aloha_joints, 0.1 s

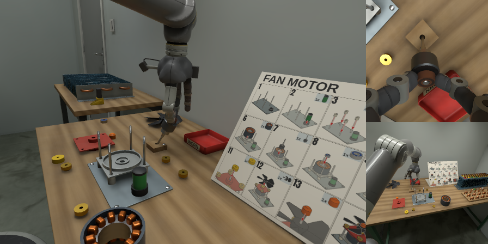R joints 50 48 25 62 -39 86 -90, 625 -395 918, 5 8 -100, 80 59 8, 21, tips 0 -24 175, 30 94 176, 0 20 177, -30 94 176. Torso joints 656. Camera 223 -852 1111, 66 67 -33, 73 -69 5
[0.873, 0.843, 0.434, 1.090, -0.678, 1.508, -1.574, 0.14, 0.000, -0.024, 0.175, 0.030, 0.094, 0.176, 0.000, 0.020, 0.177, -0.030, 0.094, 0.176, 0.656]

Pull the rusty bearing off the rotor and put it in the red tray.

[0.878, 0.829, 0.437, 1.106, -0.673, 1.504, -1.571, 0.04, 0.000, 0.001, 0.165, 0.030, 0.094, 0.176, 0.000, -0.020, 0.155, -0.030, 0.094, 0.176, 0.657]
